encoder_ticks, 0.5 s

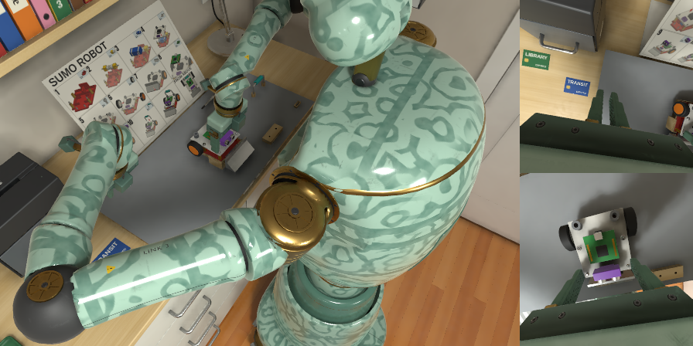R joints 100 19 -107 114 -130 90 72, 408 -35 93, 13 0 -99, -1 -100 0, 83. L joints 113 62 -109 122 -130 86 38, 482 276 174, 33 1 -94, 0 -100 -1, 12. Torso joints 302. Base. Camera -42 491 897, 31 -49 -82, -84 -55 1
3182,2259,835,3341,566,3073,2863,83,3337,2752,804,3439,571,3021,2484,12,302,0,0,2048

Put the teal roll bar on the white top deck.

3212,2275,855,3360,595,3091,2847,86,3337,2752,804,3440,570,3021,2485,12,302,0,0,2048
